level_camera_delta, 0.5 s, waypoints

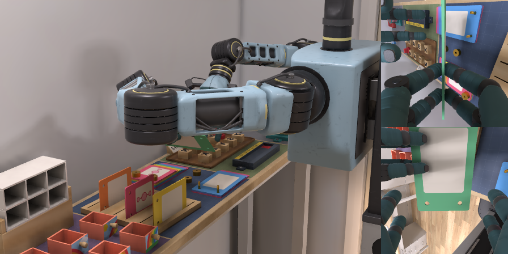R 33 442 1483, -29 74 -61, 31 68 67, 103, tips 19 -59 132, 19 60 131, -19 59 132, -19 -59 132. L -51 454 1455, 32 67 67, -28 74 -61, 0, tips 19 4 130, 19 -7 130, -19 -7 131, -19 5 130. Base. Camera 1455, 0 29 96, 100 1 0

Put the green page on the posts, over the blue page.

R489532471498501499492t500504500i500494500m500495500r500506500 L500501500t500471478i500541462m500543459r500459461 B500500500
